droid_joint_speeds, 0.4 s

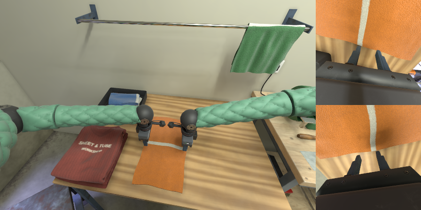R joints 85 44 -114 124 66 -70 4, 582 -142 867, 6 -2 -100, 99 -14 6, 44. L joints 69 38 -93 118 63 -83 -16, 612 62 867, 6 -1 -100, -99 14 -6, 44. Torso joints 765. Base. Head 0 41. Camera 149 -1 1531, 75 0 -66, 0 -100 0

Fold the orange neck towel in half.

[0.00, 0.00, 0.03, -0.14, 0.21, 0.03, -0.20, 0.60, 0.01, -0.05, 0.03, -0.16, 0.17, -0.01, -0.13, 0.60, 0.000, 0.000, 0.000, 0.000, 0.00, 0.00]
